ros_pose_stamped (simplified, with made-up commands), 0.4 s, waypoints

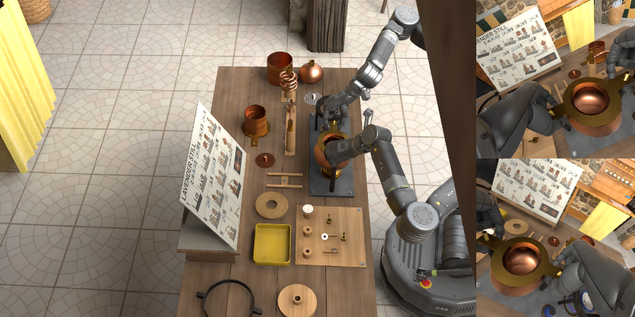R 535 41 178, -2 25 -97, 98 19 3, 13, tips 15 27 124, 16 64 125, 7 45 63, -10 43 56, -22 42 51. L 505 191 174, 8 -25 -96, -98 -19 -3, 12, tips 16 -28 124, 15 -65 125, 7 -45 63, -10 -43 56, -22 -42 51. Base. Camera 411 1479 1636, 21 -63 -75, -96 -26 -5
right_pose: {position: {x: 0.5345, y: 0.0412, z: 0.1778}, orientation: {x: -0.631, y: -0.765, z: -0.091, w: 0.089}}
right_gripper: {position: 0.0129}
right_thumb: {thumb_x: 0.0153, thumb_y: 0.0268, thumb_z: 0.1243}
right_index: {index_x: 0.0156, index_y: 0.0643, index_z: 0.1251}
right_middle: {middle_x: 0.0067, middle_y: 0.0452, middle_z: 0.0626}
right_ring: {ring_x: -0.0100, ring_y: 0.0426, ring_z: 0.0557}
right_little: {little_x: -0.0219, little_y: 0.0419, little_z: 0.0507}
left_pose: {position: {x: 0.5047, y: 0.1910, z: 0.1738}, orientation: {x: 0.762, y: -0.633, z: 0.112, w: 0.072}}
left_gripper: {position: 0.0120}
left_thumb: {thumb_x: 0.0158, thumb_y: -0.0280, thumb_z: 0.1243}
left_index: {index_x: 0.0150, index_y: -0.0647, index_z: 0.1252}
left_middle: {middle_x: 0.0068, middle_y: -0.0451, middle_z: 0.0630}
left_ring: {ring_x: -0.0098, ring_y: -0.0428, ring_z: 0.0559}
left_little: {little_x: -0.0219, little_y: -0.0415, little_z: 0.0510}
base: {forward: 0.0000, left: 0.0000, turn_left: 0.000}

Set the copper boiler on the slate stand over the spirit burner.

right_pose: {position: {x: 0.5345, y: 0.0414, z: 0.1783}, orientation: {x: -0.634, y: -0.762, z: -0.093, w: 0.089}}
right_gripper: {position: 0.0189}
right_thumb: {thumb_x: 0.0152, thumb_y: 0.0221, thumb_z: 0.1245}
right_index: {index_x: 0.0153, index_y: 0.0680, index_z: 0.1255}
right_ring: {ring_x: -0.0101, ring_y: 0.0428, ring_z: 0.0555}
right_little: {little_x: -0.0215, little_y: 0.0419, little_z: 0.0506}
left_pose: {position: {x: 0.5046, y: 0.1909, z: 0.1758}, orientation: {x: 0.760, y: -0.636, z: 0.114, w: 0.071}}
left_gripper: {position: 0.0180}
left_thumb: {thumb_x: 0.0156, thumb_y: -0.0241, thumb_z: 0.1247}
left_index: {index_x: 0.0148, index_y: -0.0682, index_z: 0.1256}
left_middle: {middle_x: 0.0068, middle_y: -0.0452, middle_z: 0.0630}
left_ring: {ring_x: -0.0097, ring_y: -0.0421, ring_z: 0.0565}
left_little: {little_x: -0.0214, little_y: -0.0416, little_z: 0.0516}
base: {forward: 0.0001, left: 0.0000, turn_left: 0.000}
